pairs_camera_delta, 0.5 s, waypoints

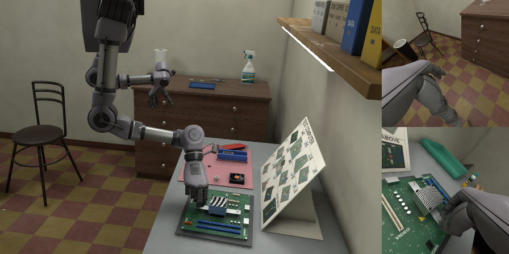R 31 253 1137, -4 93 38, 17 38 -91, 11, tips 12 33 124, 21 59 126, 5 60 125, -12 42 57, -28 39 52. L -145 -123 1800, 34 84 42, 77 0 -63, 96, tips 15 12 123, 26 -105 124, 5 -106 125, -16 -106 122, -40 -102 103. Base. Camera 713, 4 -92 -38

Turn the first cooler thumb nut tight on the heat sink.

R: position x=-1 y=+0 z=+0 rotation rx=+0.1 ry=+7.0 rz=+3.3 grip=-11 thumb thumb_x=+9 thumb_y=+32 thumb_z=-14 index index_x=-1 index_y=-17 index_z=-7 middle middle_x=+0 middle_y=-14 middle_z=-8 ring ring_x=+0 ring_y=+0 ring_z=+0 little little_x=+0 little_y=+0 little_z=+0 | L: position x=+0 y=+0 z=+0
